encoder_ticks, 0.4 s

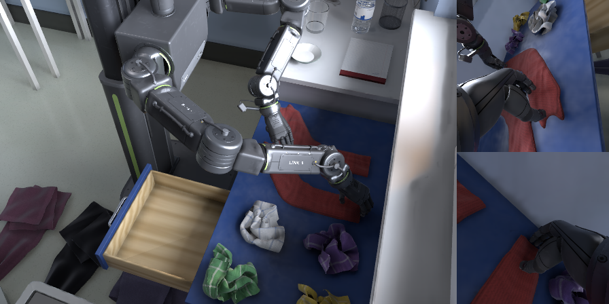R joints 88 34 -110 67 67 -41 50, 685 -222 132, 0 0 -100, 100 0 0, 43, tips 13 12 105, 18 67 105, 3 67 105, -10 68 102, -23 70 92. L joints 94 12 -117 114 40 -53 72, 424 -79 134, 11 9 -99, -64 77 0, 44, tips 13 -11 104, 18 -68 105, 3 -67 105, -10 -69 102, -23 -70 92. Torso joints 563. Base. Camera 606 -992 1217, -23 60 -77, 95 32 -3
3044,2432,795,2814,2809,1582,2622,43,13,12,105,18,67,105,3,67,105,-10,68,102,-23,70,92,3121,2186,714,3340,2504,1442,2873,44,13,-11,104,18,-68,105,3,-67,105,-10,-69,102,-23,-70,92,563,0,0,2048

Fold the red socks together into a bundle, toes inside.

3037,2430,794,2810,2803,1588,2626,43,13,11,105,18,68,105,3,67,105,-10,68,102,-23,69,92,3112,2186,710,3335,2494,1444,2874,44,12,-11,105,18,-68,105,3,-67,104,-10,-68,102,-23,-69,92,563,0,0,2048
